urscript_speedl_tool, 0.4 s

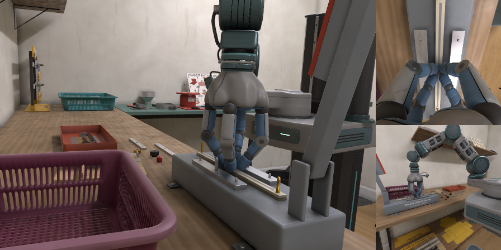R 86 145 549, 0 100 0, 94 0 -34, 10, tips 0 -14 158, 16 0 159, 0 15 158, -15 0 158. Camera 230, 1 15 99, 100 -3 0

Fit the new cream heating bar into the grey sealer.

speedl(in_tool([0.000, 0.000, 0.000, 0.00, 0.00, 0.00]), a=5)
rq_move(203)
set_thumb([0.000, -0.065, 0.016])
set_index([0.076, 0.000, 0.024])
set_middle([0.000, 0.073, 0.022])
set_ring([-0.067, 0.000, 0.021])
